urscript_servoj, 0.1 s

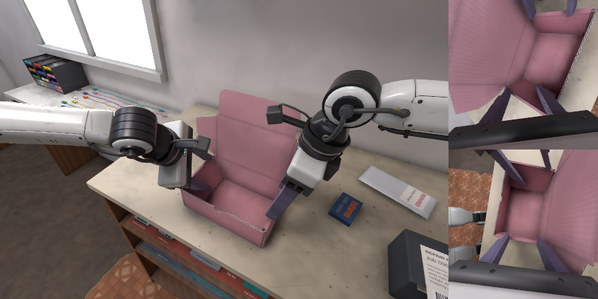R joints 103 26 -103 99 -79 69 -3, 459 -30 88, 7 21 -98, 96 -27 1, 75. L joints 98 53 -107 121 -119 55 -2, 515 155 70, 52 -23 -82, -85 -23 -48, 71. Torso joints 294. Base. Camera 149 19 472, 74 18 -64, 23 -97 0
servoj([1.8044, 0.4492, -1.7947, 1.7323, -1.3744, 1.2039, -0.0504]) # right
rq_move(106) # right
servoj([1.7123, 0.9282, -1.8645, 2.1106, -2.0840, 0.9656, -0.0320]) # left
rq_move(114) # left
set_torso([0.294])
set_base([0.000, 0.000, 0.0000])

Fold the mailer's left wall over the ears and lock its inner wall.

servoj([1.7873, 0.4383, -1.8167, 1.7330, -1.3982, 1.1908, -0.0395]) # right
servoj([1.7466, 0.8787, -1.8826, 2.1170, -2.1036, 1.0527, -0.0771]) # left
rq_move(116) # left
set_torso([0.292])
set_base([0.000, 0.000, 0.0001])
